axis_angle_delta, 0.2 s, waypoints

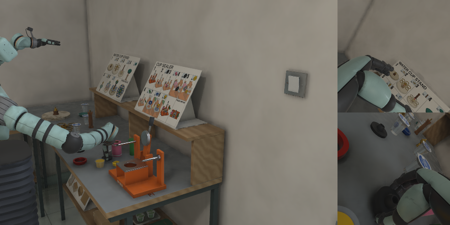R 549 -129 17, 0 0 -100, 27 96 0, 50, tips 13 8 104, 19 70 105, 4 71 105. L 447 329 597, 87 -47 -15, -47 -88 4, 81, tips 13 10 103, 18 -89 104, 3 -89 105. Base. Camera -50 -1712 731, 51 82 -27, 85 -53 0

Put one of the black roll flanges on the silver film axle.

right position: -0.1 -0.1 2.1; rotation: -0.03 -0.85 -0.53 0.8; gripper: 3.6; thumb: 0.1 2.0 -0.3; index: -0.2 -1.4 -0.2; middle: 0.0 -0.8 -0.1
left position: -0.1 0.0 0.0; rotation: 0.94 -0.32 -0.11 0.2
base: 0.0 0.0 0.0
